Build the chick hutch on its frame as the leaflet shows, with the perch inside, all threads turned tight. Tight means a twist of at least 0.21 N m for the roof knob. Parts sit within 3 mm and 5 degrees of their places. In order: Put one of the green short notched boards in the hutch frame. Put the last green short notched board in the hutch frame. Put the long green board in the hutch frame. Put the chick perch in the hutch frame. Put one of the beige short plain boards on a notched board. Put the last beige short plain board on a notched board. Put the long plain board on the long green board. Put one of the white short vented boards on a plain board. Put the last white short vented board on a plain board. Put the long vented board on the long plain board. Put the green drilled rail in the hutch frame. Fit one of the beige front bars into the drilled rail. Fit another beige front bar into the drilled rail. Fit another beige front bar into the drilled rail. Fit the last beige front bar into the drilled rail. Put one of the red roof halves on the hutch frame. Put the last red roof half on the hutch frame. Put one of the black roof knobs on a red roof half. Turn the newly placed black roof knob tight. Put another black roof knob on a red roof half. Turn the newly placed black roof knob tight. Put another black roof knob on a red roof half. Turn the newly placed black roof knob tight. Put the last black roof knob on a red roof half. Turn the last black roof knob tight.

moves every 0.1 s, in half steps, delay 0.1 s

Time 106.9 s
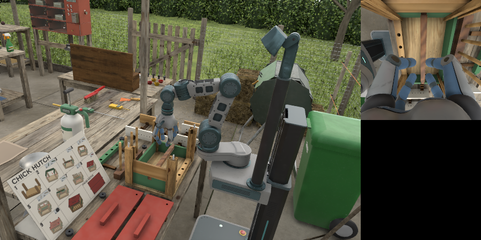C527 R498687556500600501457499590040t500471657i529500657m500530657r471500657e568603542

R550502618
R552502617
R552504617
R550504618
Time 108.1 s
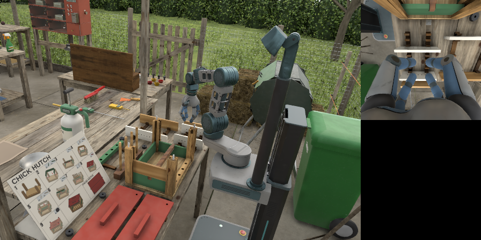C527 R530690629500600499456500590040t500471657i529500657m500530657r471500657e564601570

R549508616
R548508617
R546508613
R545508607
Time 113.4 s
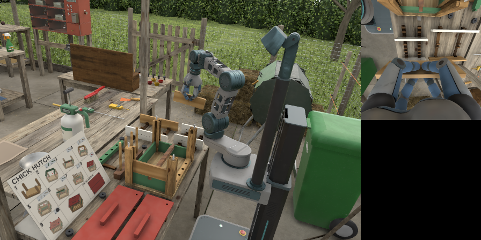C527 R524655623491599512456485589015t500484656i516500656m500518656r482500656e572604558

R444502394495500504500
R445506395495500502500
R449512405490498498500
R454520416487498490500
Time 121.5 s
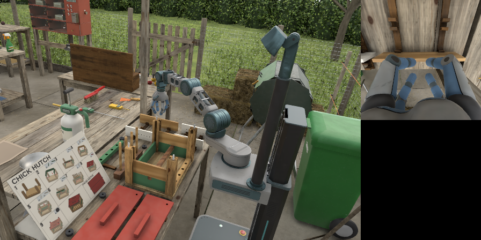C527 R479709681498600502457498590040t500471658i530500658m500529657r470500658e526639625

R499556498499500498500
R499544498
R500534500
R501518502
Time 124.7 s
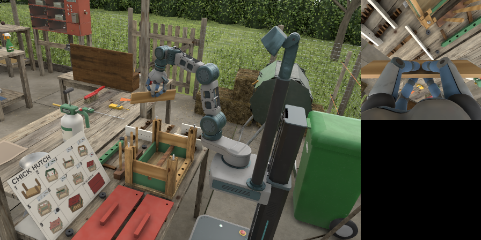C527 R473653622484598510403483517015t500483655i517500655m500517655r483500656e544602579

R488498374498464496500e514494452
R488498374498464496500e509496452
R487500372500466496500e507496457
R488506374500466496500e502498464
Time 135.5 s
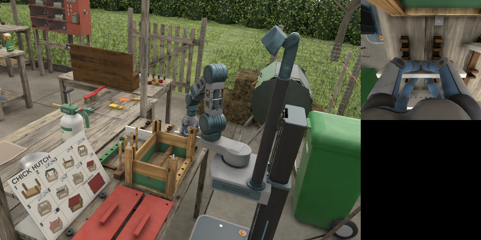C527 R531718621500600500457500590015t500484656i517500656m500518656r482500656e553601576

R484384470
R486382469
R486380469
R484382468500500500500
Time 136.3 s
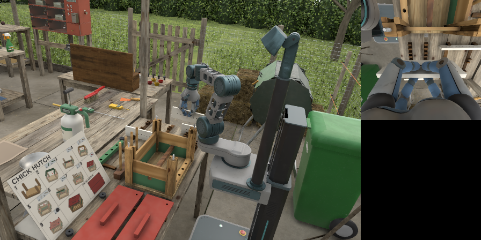C527 R525670608496600507457492590015t500484656i517500656m500518656r482500656e563604541

R487438471520500520500e544542465
R482442460517498519500e573546492
R472448438511498519500e594540515
R460456415504498520500e589528517
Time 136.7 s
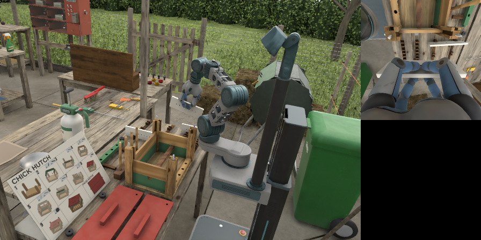C527 R522656602482596521459473587015t500484656i517500656m500518656r482500656e573613532

R451474399497498517500
R444492389490496511500
R442500388486496508500m499465474
R443500387483496505500m499465474
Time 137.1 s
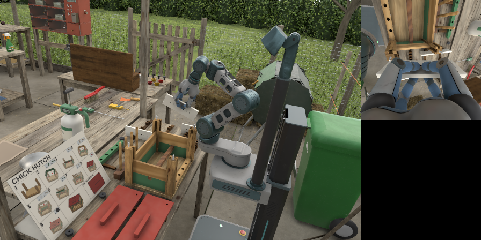C527 R512649581471594521461469586015t500484656i517500656m500518656r482500656e585617531

R443500387483496501500m499465474
R442502388483496497500m499465475
R441504386484498494500m498465475
R443506387485498491500m498465475
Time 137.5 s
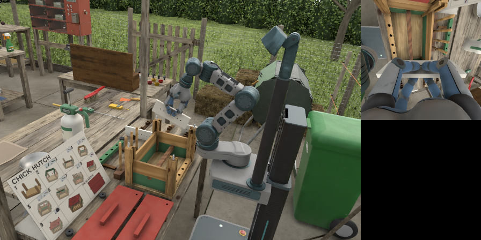C527 R501649557470595509459479589015t500484656i517500656m500518656r482500656e584611530

R443514387488498488500m498465475
R445524391491498484500t500523487m498465475
R447536396494498481500m498465475
R454542411497498477500m498465475
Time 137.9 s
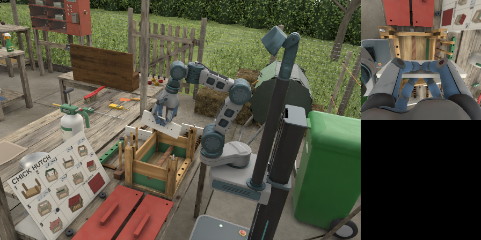C527 R489652533480598501457491590015t500484656i517500656m500518656r482500656e572603527

R461548427499498474500m498465474
R471550445501500478500m498465474
R484548468501500487500m498465474
R494540487m498465474
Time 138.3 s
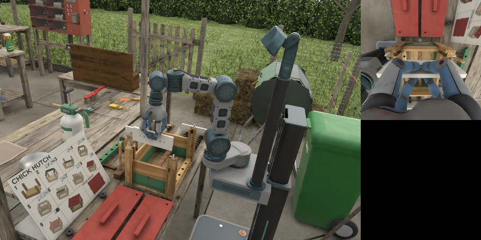C527 R481662516499600500455499590015t500484656i517500656m500518656r482500656e554600523

R499522498m498465474
Rm498465474
Rm498465474
Rm498465474
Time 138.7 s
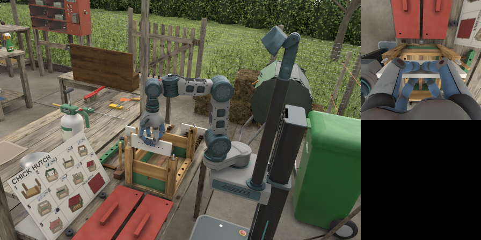C527 R480668515500600500455500589015t500484656i517500656m500518656r482500656e552601523

Rm498465474
Rm498465474
Rm498465474
Rm498465474
Rm497465474
Rm497465474
Rm497465474
R502502499500502500500m497465474
R502504499500504500500t499522487m497465474
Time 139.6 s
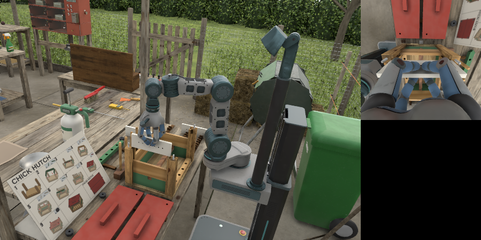C527 R480668515500600500456500590015t500484656i517500656m500518656r482500656e552601523

R501506502t499522487m497465474
R501510502t499522487m497465474
R501512502t499522487m497465474
R500510500t499522487m497464474
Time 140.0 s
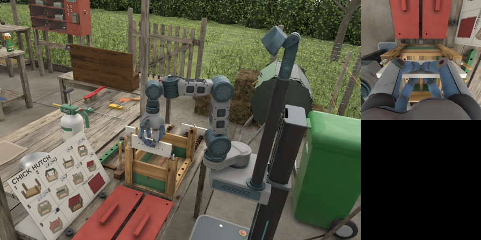C527 R481670515500600500457500590015t500484656i517500656m500518656r482500656e552601523

R500510500t499522487m497464474
R500508500t499522487m497464474
Rt499522487m497464474
Rt499522487m497464474
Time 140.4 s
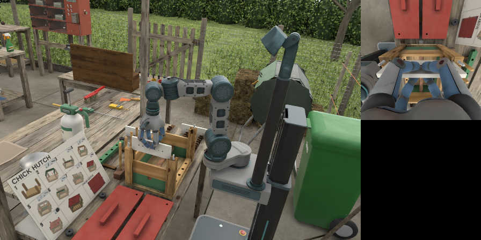C527 R481671515500600500457500590015t500484656i517500656m500518656r482500656e552601523

Rt499522487m497464474
Rt499522487m497464474
R500512500t499522487m497464474
R500534500t499522487m497464474
R500552500t499522487m497464474
R500560500t499522487m497464474
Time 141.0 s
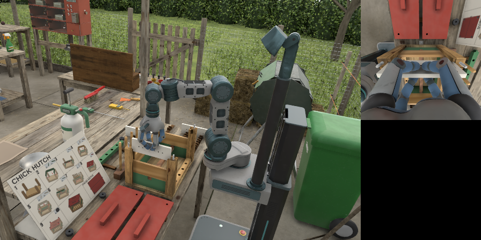C527 R481675515500600500457500590015t500484656i517500656m500518656r482500656e551601523

R501554502t499522487m497464474
R503538501t499522487m497464474r536500474
R502520499t499522487m497464474
Rt499522487m497464474
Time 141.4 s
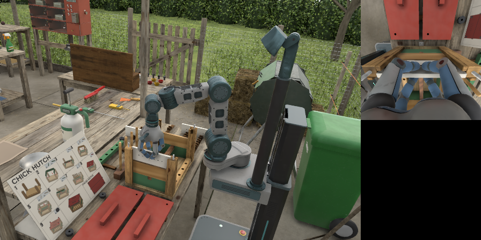C527 R481686515501600500457500590015t500484656i517500656m500518656r482500656e549601522

R501500502t499522487m497464474
Rt499522487i468500477m497464474
Rt499522487m497464473
R500500500t500512494i482500490m498480489r520500489
Rt500501500i499500500m500500501r499500500
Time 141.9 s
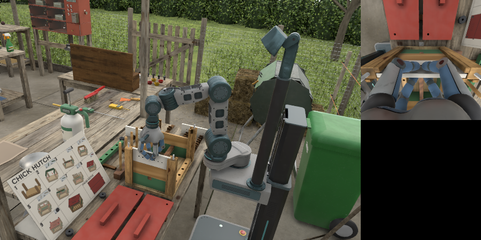C527 R481687515500600500457500590016t500483656i517500656m500518656r482500656e549601522

Rt500498500i502500500m500502500r498500500
Rt500496500i504500500m500504500r496500500
Rt500490500i509500500m500509500r491500500
Rt500489500i511500500m500510500r490500500
Rr493500500
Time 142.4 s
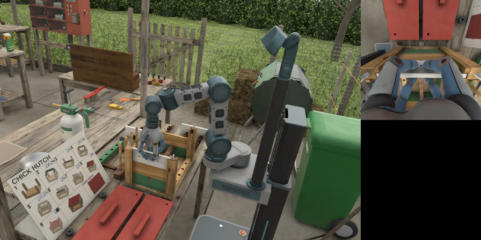C527 R481687515500600500457500590031t500475657i524500657m500525657r475500657e549601522

Rt500497501i504500501m500503501
R498486501r500500501e504500494
R500464500
R508444514
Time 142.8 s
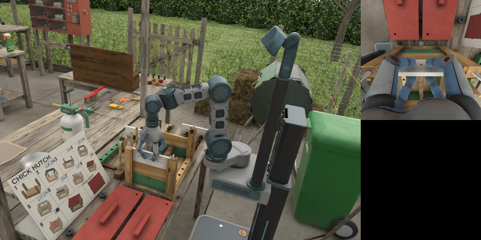C527 R481685515500600500457500590041t500470658i530500657m500530658r470500657e549601522

R518432540
R530442572
R541470598
R548490612
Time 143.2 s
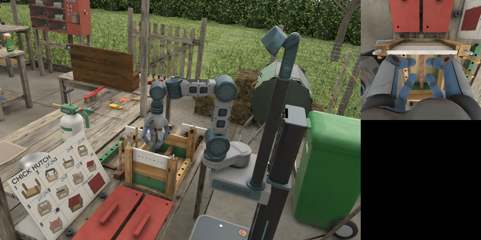C527 R485673526500600500457500590041t500470658i530500658m500530658r471500658e556600524

R552498617
R552500617
R552502617
R550504618
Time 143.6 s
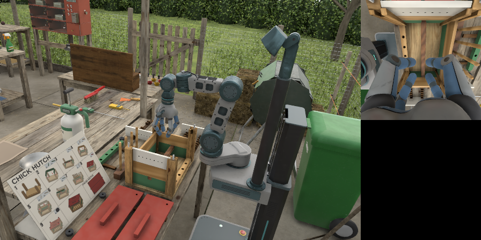C527 R496672551499600499457500590041t500470658i530500658m500530658r471500658e564601528

R550508618
R552512617
R551516615e478500521
R551520615
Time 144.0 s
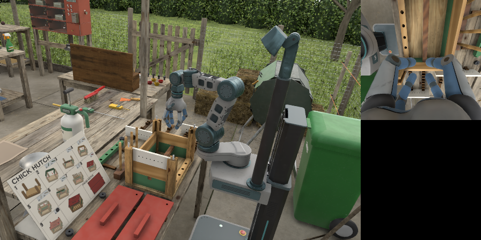C527 R508674576500600499457501590041t500470658i530500658m500530658r471500658e565603531

R549524616
R550526618
R549526616
R549526614
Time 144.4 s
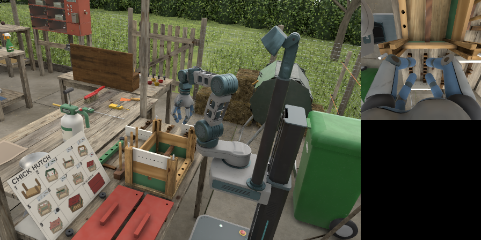C527 R519679601500600499457501590041t500470658i530500658m500530658r471500658e559602540

R549528616
R549526616
R551526615
R551526615
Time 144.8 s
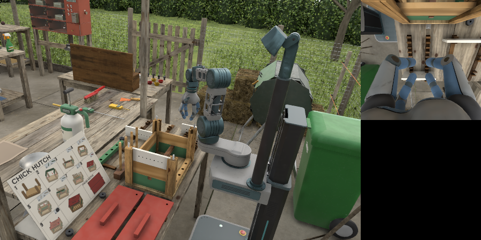C527 R529684625500600499457501590041t500470658i530500658m500530658r471500658e554600558

R549528616
R548526612
R546524609
R539520592
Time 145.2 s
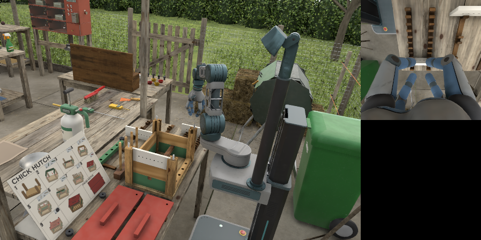C527 R540690650500600499457501590041t500470658i530500658m500530658r471500658e554601581

R527516565
R514510536503500501500
R506502513
R501500502
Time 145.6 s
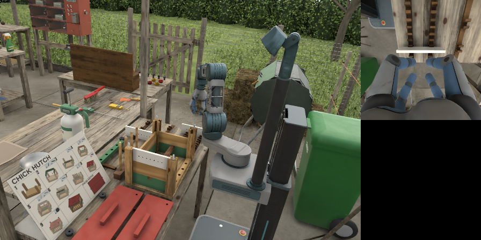C527 R545693662500600499457500590041t500470658i530500658m500530658r471500658e556604595

hold
hold
hold
R498518496
R498540490
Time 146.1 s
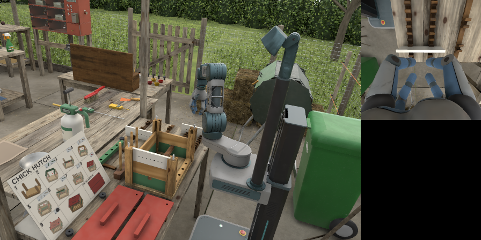C527 R545693662500600500457500590041t500470658i530500658m500530658r471500658e556604595

R495564485
R492578482
R493580484
R497570488
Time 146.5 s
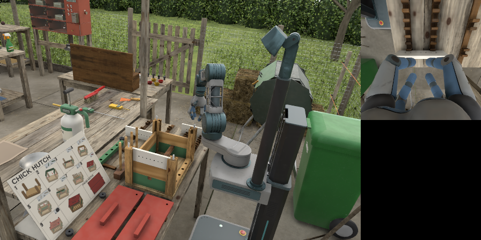C527 R544705659500600500457500590041t500470658i530500658m500530658r471500658e554605597

R499562494
R498556496
R499546498
R499534498
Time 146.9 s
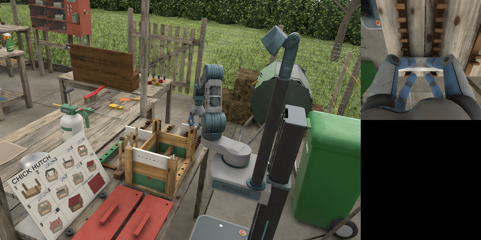C527 R544720658500600500457500590041t500470658i530500658m500530658r471500658e553609603

R500516500
R500504500
hold
hold
Rt500513500i488500500m500487500r513500500
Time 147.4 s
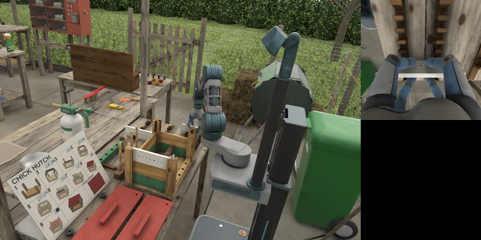C527 R544724657500600500457500590041t500470658i530500658m500530658r471500658e552610605

hold
Rt500512499i487500499m500488499r512500499
Rt500506497i491500496m500490495r510500495
Rt500514491i479500487m500477486r523500486
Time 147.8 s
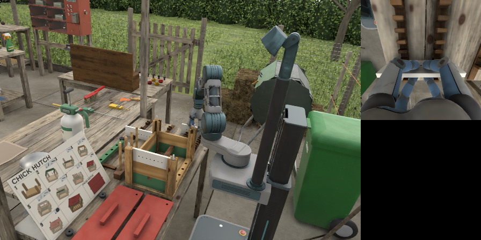C527 R544724657500600500457500590020t500481658i520500658m500520659r480500659e552610605

Rt500522485i468500477m500466476r534500476
R500486500t500523485i467500476m500466475r534500475
R499464498i467500477r534500475
R492436488m500466476
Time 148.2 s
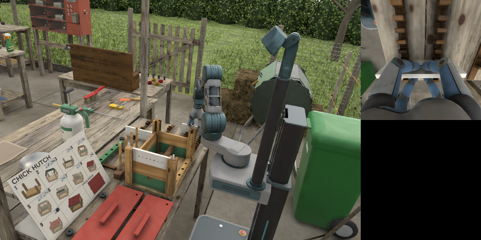C527 R544723657500600500457500590015t500483656i517500656m500517656r483500656e552610605

R482412469
R474400452
R471396445
R470396443
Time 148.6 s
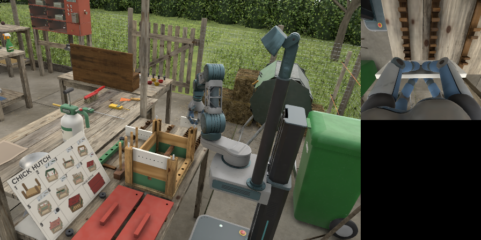C527 R540706652500600501457499590015t500483656i517500656m500517656r483500656e553604590

R469394444
R469394444
R469394444
R468398442503498501500
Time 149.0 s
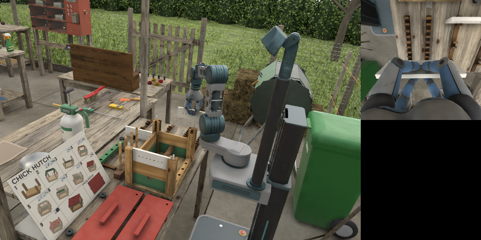C527 R534683639500600501457499590015t500483656i517500656m500517656r483500656e554601572

R465400437509498505500e508502420
R462412425512500508500
R455430413513500510500
R449454405510500509500
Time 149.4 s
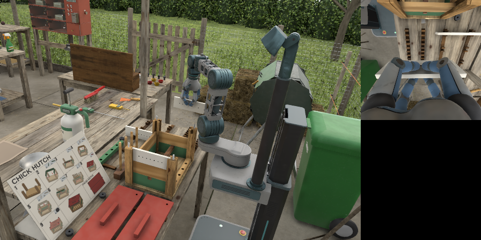C527 R526662625496600507456492590015t500483656i517500656m500517656r483500656e556601554

R443480396503500507500
R441502397495498502500
R445516406488498497500
R453528423485500491500e495492498
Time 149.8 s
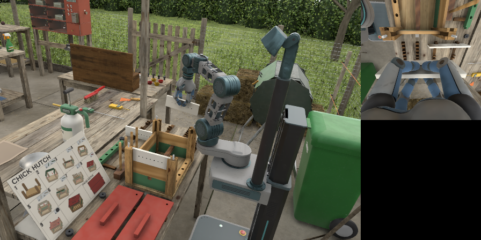C527 R514656604492599511456487589015t500483656i517500656m500517656r483500656e562603539

R465536446484500488500e481490511
R479540468486500489500e481492515
R491544489
R498534496t500521487i467499477m499466476r534499475
